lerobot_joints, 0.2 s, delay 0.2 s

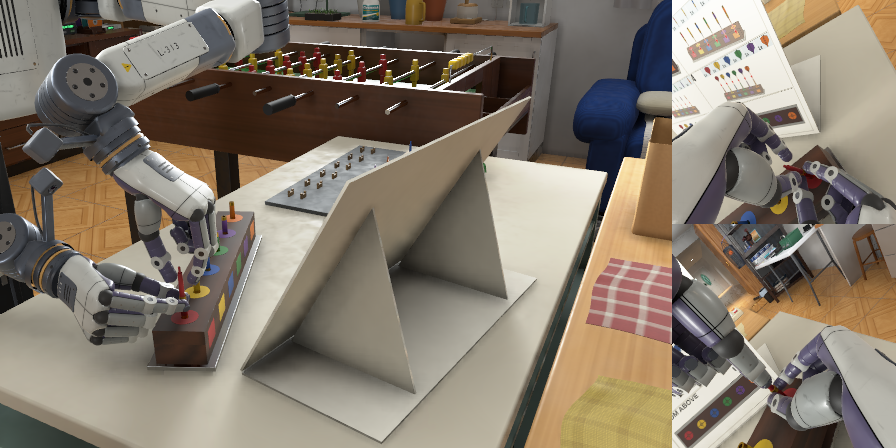R joints 1 13 -35 109 -36 -36 128, 547 -16 72, 62 74 -27, 77 -64 0, 0, tips 16 36 124, 17 54 125, 6 45 63, -10 43 56, -22 42 51. L joints 85 11 -100 95 51 -95 117, 551 -7 110, 1 -1 -100, -87 -50 -1, 4, tips 15 -33 125, 16 -61 125, 6 -44 74, -10 -40 66, -21 -39 60. Torso joints 656. Base. Camera 1098 -397 448, -58 71 -40, 78 63 0
{"right_j1.pos": 1.3, "right_j2.pos": 12.7, "right_j3.pos": -35.4, "right_j4.pos": 109.0, "right_j5.pos": -36.0, "right_j6.pos": -36.2, "right_j7.pos": 127.9, "right_grip.pos": 0, "right_thumb_x.pos": 15.7, "right_thumb_y.pos": 35.9, "right_thumb_z.pos": 124.1, "right_index_x.pos": 16.6, "right_index_y.pos": 53.6, "right_index_z.pos": 125.4, "right_middle_x.pos": 6.3, "right_middle_y.pos": 45.4, "right_middle_z.pos": 62.8, "right_ring_x.pos": -10.1, "right_ring_y.pos": 42.6, "right_ring_z.pos": 55.9, "right_little_x.pos": -21.8, "right_little_y.pos": 42.1, "right_little_z.pos": 50.9, "left_j1.pos": 85.5, "left_j2.pos": 10.5, "left_j3.pos": -100.4, "left_j4.pos": 95.2, "left_j5.pos": 50.7, "left_j6.pos": -95.5, "left_j7.pos": 117.3, "left_grip.pos": 4, "left_thumb_x.pos": 15.0, "left_thumb_y.pos": -33.1, "left_thumb_z.pos": 124.6, "left_index_x.pos": 16.0, "left_index_y.pos": -60.5, "left_index_z.pos": 125.3, "left_middle_x.pos": 5.8, "left_middle_y.pos": -43.6, "left_middle_z.pos": 74.1, "left_ring_x.pos": -10.0, "left_ring_y.pos": -39.9, "left_ring_z.pos": 65.9, "left_little_x.pos": -21.5, "left_little_y.pos": -39.3, "left_little_z.pos": 59.5, "t1.pos": 655.6, "forward.pos": 0.0, "left.pos": 0.0, "turn_left.pos": 0.0}

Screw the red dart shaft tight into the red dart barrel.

{"right_j1.pos": 1.3, "right_j2.pos": 12.8, "right_j3.pos": -35.4, "right_j4.pos": 109.0, "right_j5.pos": -35.9, "right_j6.pos": -36.2, "right_j7.pos": 127.9, "right_grip.pos": 0, "right_thumb_x.pos": 18.7, "right_thumb_y.pos": 48.8, "right_thumb_z.pos": 120.1, "right_index_x.pos": 18.2, "right_index_y.pos": 43.2, "right_index_z.pos": 121.5, "right_middle_x.pos": 6.3, "right_middle_y.pos": 45.4, "right_middle_z.pos": 62.7, "right_ring_x.pos": -10.3, "right_ring_y.pos": 42.9, "right_ring_z.pos": 55.8, "right_little_x.pos": -21.4, "right_little_y.pos": 42.0, "right_little_z.pos": 50.7, "left_j1.pos": 85.1, "left_j2.pos": 9.2, "left_j3.pos": -100.1, "left_j4.pos": 93.5, "left_j5.pos": 51.6, "left_j6.pos": -97.8, "left_j7.pos": 119.1, "left_grip.pos": 4, "left_thumb_x.pos": 15.1, "left_thumb_y.pos": -32.5, "left_thumb_z.pos": 124.6, "left_index_x.pos": 15.6, "left_index_y.pos": -60.8, "left_index_z.pos": 125.6, "left_middle_x.pos": 6.2, "left_middle_y.pos": -43.3, "left_middle_z.pos": 73.6, "left_ring_x.pos": -10.1, "left_ring_y.pos": -40.4, "left_ring_z.pos": 65.4, "left_little_x.pos": -21.3, "left_little_y.pos": -39.3, "left_little_z.pos": 59.1, "t1.pos": 655.6, "forward.pos": 0.0, "left.pos": 0.0, "turn_left.pos": 0.0}
